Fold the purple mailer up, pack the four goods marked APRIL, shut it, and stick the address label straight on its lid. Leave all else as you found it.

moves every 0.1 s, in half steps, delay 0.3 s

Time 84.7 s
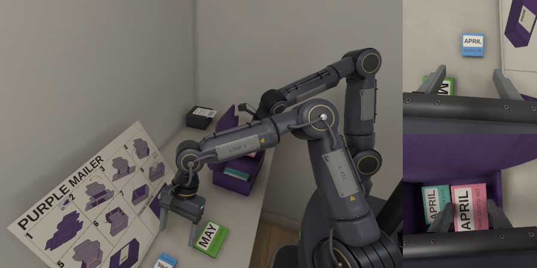C533 R540637429470594516545500589059e629554436 L479644336484594470412500547081e563570367

hold
hold
hold
hold
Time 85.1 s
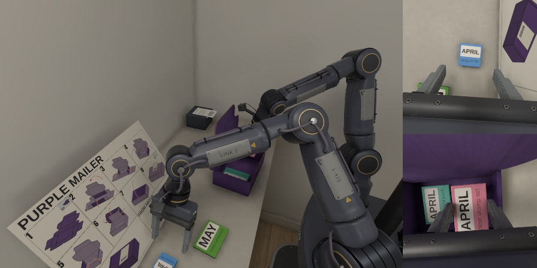C533 R540637429470594516545500589059e629554436 L476644333486594469410500543081e559572367

L502500501
hold
L502498501
hold
L503498499
R500502500 L502502496500500500496
R500522500 L496518487
R500544500 L488536474499502502500
R500558500 L486544470
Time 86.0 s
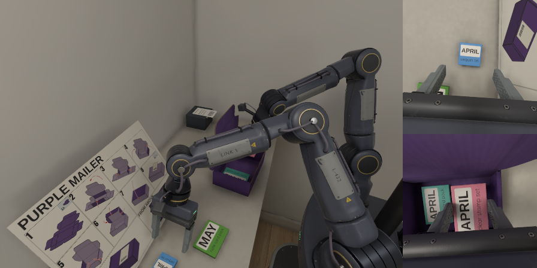C533 R540637429470594516545500589059e629554436 L476644334486594469410500543081e559572367

R503562499 L488544471
R503554499 L492538476
R501542498 L492530480
R503528499 L496516489
